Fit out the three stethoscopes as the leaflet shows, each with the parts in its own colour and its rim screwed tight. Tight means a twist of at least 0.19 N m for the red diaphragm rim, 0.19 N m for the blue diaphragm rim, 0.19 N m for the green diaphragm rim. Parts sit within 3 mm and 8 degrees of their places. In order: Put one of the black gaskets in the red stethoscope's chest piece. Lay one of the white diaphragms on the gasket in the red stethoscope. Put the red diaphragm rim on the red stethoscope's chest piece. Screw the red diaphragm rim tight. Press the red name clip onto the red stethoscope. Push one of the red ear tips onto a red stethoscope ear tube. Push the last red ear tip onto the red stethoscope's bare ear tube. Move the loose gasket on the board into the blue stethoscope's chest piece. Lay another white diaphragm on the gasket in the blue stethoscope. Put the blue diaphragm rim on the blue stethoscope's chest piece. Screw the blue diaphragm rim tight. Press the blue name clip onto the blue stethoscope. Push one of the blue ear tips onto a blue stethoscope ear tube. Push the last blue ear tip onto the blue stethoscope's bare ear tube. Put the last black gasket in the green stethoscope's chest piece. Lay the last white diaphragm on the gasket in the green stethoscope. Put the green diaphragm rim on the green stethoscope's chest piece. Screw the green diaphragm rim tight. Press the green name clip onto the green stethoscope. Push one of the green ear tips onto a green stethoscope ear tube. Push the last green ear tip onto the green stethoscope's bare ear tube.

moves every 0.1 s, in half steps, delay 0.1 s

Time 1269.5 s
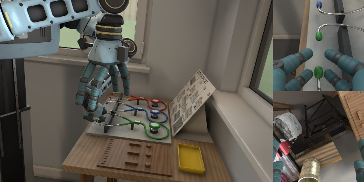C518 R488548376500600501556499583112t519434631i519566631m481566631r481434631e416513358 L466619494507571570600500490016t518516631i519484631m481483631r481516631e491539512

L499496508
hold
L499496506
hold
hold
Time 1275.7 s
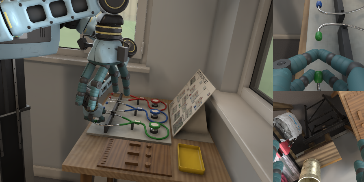C518 R488548376500600501556499583112t519434631i519566631m481566631r481434631e416513358 L466619494507571570600500490000t519505629i519495630m481489631r481512630e491539513

L498490504m500491501r500508501
L498480504i500489502m500491501r500508501
L501464504m500496501r500503501e512478506
L503452508m500499500r500501500e517464507
L508442514498500501500m500501500r500499500e520450515
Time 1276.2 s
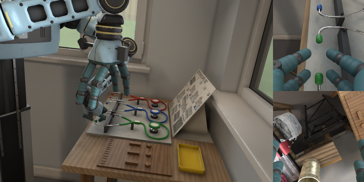C518 R488548376500600501556499583112t519434631i519566631m481566631r481434631e416513358 L466617495507571570600500490022t519519631i519481631m481479631r481521631e491538514

L511440519
L508454519498500501500
hold
hold
hold
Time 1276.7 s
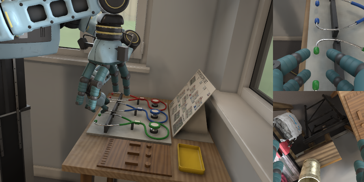C518 R488548376500600501556499583112t519434631i519566631m481566631r481434631e416513358 L467607498506572569600501490023t519519631i519480631m481480631r481520631e494530518

hold
hold
L512468521497500500500t500506500i500494500m500494500r500506500
L527438542494500499500t500518500i500482500m500482500r500518500
L544418562493500500500t500529500i500471500m500471500r500529500
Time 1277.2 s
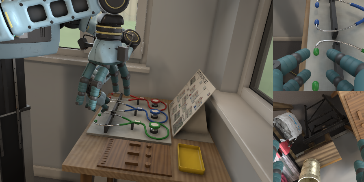C518 R489548376500600501556499583112t519434631i519566631m481566631r481434631e416513358 L468606498506572569600501490025t519520631i519479631m481479631r481520631e494529519

L556414576493500500500t500536500i500464500m500464500r500536500
L564416585t500531499i500467499m500468499r500533499
L569418591494500499500t500519499i500478499m500478499r500522499
L570420593494500499500
L568420594494500499500
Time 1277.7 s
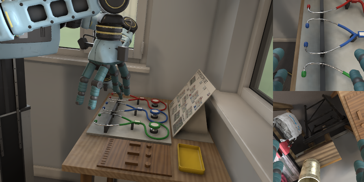C518 R489548377500600501556499583112t519434631i519566631m481566631r481434631e416513358 L479591512506576565600501490110t519564631i519438631m481438632r481562632e488515543

L565418593496500501500t500501500
L562418588497500500500
L553430575497500500500
L541446559
L526466538
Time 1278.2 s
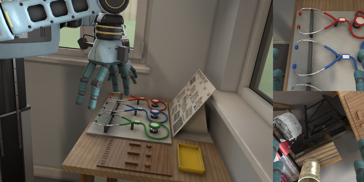C518 R488548377500600501556499583112t519434631i519566631m481566631r481434631e416513358 L492576529505579561600501490112t519566631i519434631m481434631r481566631e467508563

hold
hold
hold
hold
hold
